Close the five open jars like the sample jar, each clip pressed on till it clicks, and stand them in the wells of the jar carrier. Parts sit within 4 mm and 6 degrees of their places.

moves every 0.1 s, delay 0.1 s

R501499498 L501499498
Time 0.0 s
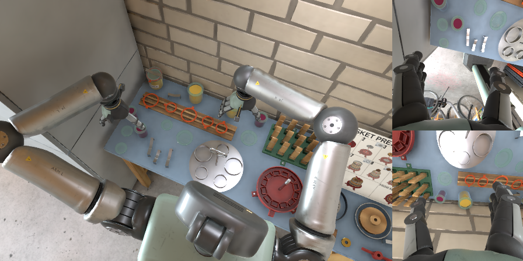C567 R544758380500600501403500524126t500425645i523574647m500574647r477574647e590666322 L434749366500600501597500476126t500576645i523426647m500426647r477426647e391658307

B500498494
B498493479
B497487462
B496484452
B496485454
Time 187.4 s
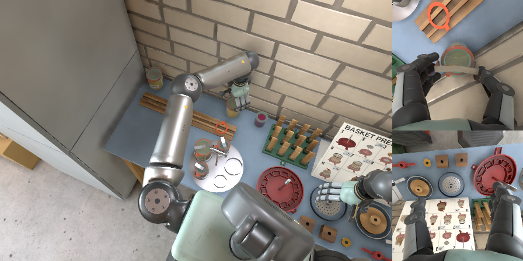C567 R629758297500600500408500539126t500425645i523574647m500574647r477574647e669673237 L547793417500600500457500590081t500549645i523456647m500450646r477457647e495697368

L499509499500500500500
hold
L499501499
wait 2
Lt500498500m500503500
Lt500499500m500500501
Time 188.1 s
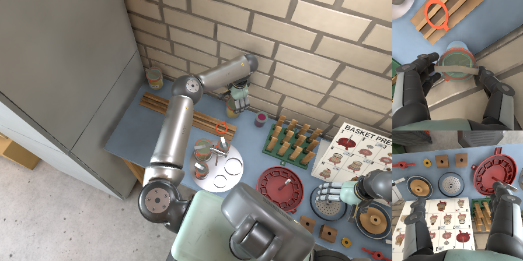C567 R629758297500600500408500539126t500425645i523574647m500574647r477574647e669673237 L547796417500600500456500590083t500549645i523456647m500449647r477457647e495700369

Lt500501500m500499500
Lt500501500i500499500r500499500
Lt500501500i500498500m500499500r500498500
Lt500502500i500497500r500497500
Lt500506500i500494500m500495500r500494500
Lt500509500i500491500m500494500r500489500
Lt500509499i500492500m500496500r500491500
Lt500507499m500499500
Lt500505499m500501500
Lt500504499m500502500
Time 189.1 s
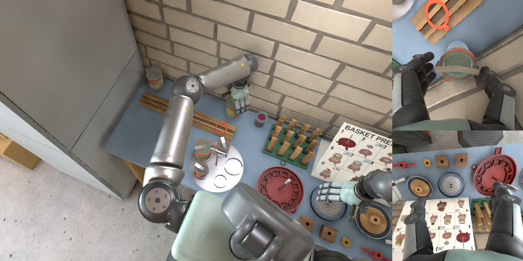C567 R629758297500600500408500539126t500425645i523574647m500574647r477574647e669673237 L547796416500600500456500590097t500558645i523446647m500443647r477446647e495700369

L498496501t500503499
L498492501
L499489500t500502499
L500487499t500501499
L500489498
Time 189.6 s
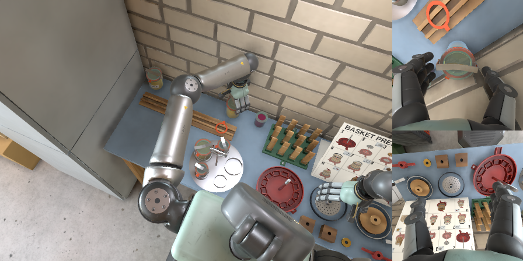C567 R629758297500600500408500539126t500425645i523574647m500574647r477574647e669673237 L547794416500600500456500590096t500559645i523446647m500445647r477446647e495699369

L500491499
Lt500499500
L499497499
hold
Lt500499500
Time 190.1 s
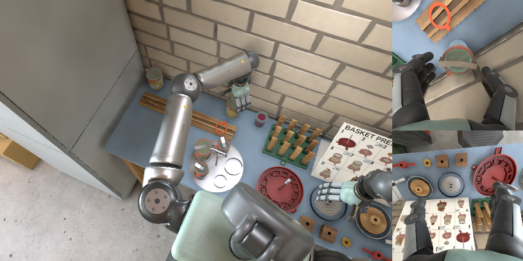C567 R629758297500600500408500539126t500425645i523574647m500574647r477574647e669673237 L547791416500600500456500590095t500558644i523446647m500445647r477446647e494697368

hold
Lt500495501i500503500m500503500r500503500
Lt500492501i500506500m500507500r500507500
Lt500489501i500509500m500510500r500510500
Lt500489500i500511500m500511500r500511500
Li500511500m500512500r500512500
Lt500494500i500510500m500510500r500505500
